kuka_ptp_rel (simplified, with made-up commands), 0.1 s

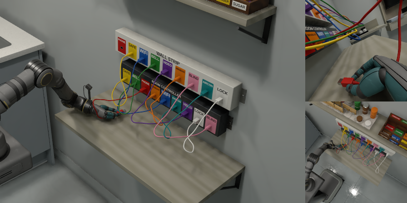R joints -4 69 14 79 75 -78 43, 627 -51 23, 88 -35 -31, -37 -93 0, 5, tips 13 26 104, 13 51 105, 6 37 54. Torso joints 574. Base. Camera -403 -1266 1139, 60 58 -55, 71 -70 3

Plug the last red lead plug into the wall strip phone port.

PTP_REL {A1 -0.73, A2 -2.72, A3 0.99, A4 4.22, A5 -0.13, A6 -0.06, A7 0.69}
GRIP(0.0)
